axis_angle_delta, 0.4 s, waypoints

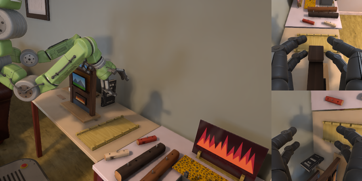R 469 -440 337, 66 -14 -73, -74 -1 -67, 81, tips 18 -49 147, 18 48 147, -18 48 147, -18 -48 147. L 527 -144 341, 0 -82 -58, -100 -1 0, 40, tips 18 28 147, 18 -28 147, -18 -28 147, -18 28 147. Base. Camera -99 -1047 627, 71 61 -35, 68 -72 11

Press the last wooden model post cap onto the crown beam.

right position: 0.0 0.0 0.0; rotation: -1.00 -0.05 0.01 0.1; gripper: 8.5; thumb: 0.0 -0.2 0.0; index: 0.0 0.3 0.0; middle: 0.0 0.3 0.0; ring: 0.0 -0.3 0.0
left position: -1.1 1.8 4.1; gripper: 5.8; thumb: 0.0 0.9 0.0; index: 0.0 -0.9 0.0; middle: 0.0 -0.8 0.0; ring: 0.0 0.9 0.0
base: 0.0 0.0 0.0
